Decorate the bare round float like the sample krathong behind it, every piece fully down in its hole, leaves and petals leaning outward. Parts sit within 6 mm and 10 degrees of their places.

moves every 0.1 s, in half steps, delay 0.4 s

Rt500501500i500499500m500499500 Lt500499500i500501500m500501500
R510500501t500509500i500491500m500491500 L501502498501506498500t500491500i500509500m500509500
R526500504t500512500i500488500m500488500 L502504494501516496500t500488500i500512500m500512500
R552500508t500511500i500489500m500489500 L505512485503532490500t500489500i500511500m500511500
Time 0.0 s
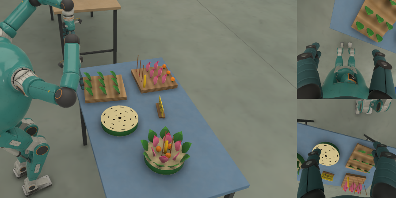C540 R426749578499600500440499580126t500425646i512574647m488574647e429723511 L407742665501600500559500419126t500575645i512426647m488426647e348697710

R580500511t500508499i500490499m500490499 L510524470505548485500t500492500i500511500m500511500
R603500514t500507500i500489500m500489500 L515538454508560482500t500493500i500511500m500511500
R617500517t500506500i500489500m500489500 L519548441512570481500t500494500i500511500m500511500
R617500517499500497500t500506500i500488500m500488500 L522556433515572480500t500494500i500511500m500511500e534516479
R610502517t500507500i500489500m500489500 L525560428518572478500t500494500i500511500m500511500e537512470
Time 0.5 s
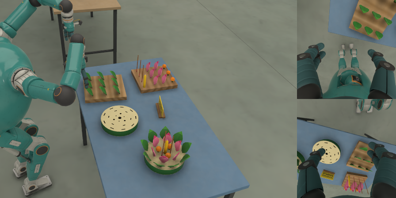C540 R435749580499600500440499580106t500437646i512561647m488561647e428720511 L408744663506600502544499410107t500563646i512439647m488439647e348697710

R587500516t500508500i500489500m500489500 L527564425521572480500t500493500i500511500m500511500
R560500511t500508500i500488500m500488500 L527566423525570483500t500492500i500511500m500511500
R532500506t500509500i500488500m500488500 L527566423527568481500t500491500i500512500m500512500
R512500502t500509500i500488500m500488500 L527564425529568482500t500491500i500512500m500512500
Rt500509500i500489500m500489500 L526562426533566483500t500491500i500512500m500512500
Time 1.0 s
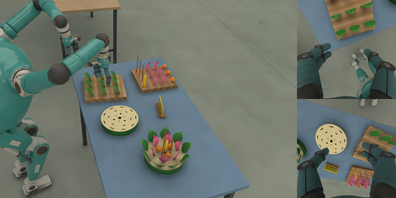C540 R464749584499600500441500581080t500447646i512544647m488544647e422699521 L414758646527596506481511402081t500553646i512455647m488455647e356702706

Rt500510500i500494500m500494500 L524560432535566482500t500491500i500513500m500513500
Rt500512500i500496500m500496500 L523554442537562483500t500489500i500513500m500513500e529506438
Rt500512500 L519546456536554486500t500488500i500506500m500506500
Rt500503499i500496499m500496499 L516536469529542488500t500487499i500506499m500506499
Rt500508498i500491498m500491498 L513526487517526493500t500487499
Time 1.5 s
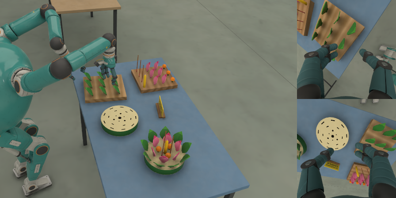C540 R470749585500600500441500580050t500460646i512528647m488528647e423696528 L423775625546588509431542440052t500541646i512472647m488472647e370708690

Rt500503500i500500499m500500499 L507516498509512497500t500497499i500504499m500504499
Ri500502500m500502500 Lt500491497i500509497m500509497
Lt500497500i500499500m500499500
Ri500502501m500502501 L500500500t500492498i500504499m500504499
Lt500500502i500496502m500496502
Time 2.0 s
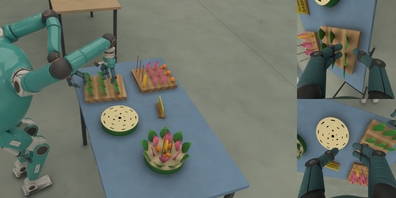C540 R470749585500600500441500581031t500473645i512521646m488521646e423696527 L427785616558580511421559484023t500523645i512483646m488483646e376710677

Lt500499500i500501500m500501500
Lt500493498i500505499m500505499
Lt500500501i500498501m500498501
Li500497501m500497501
Lt500504502
hold
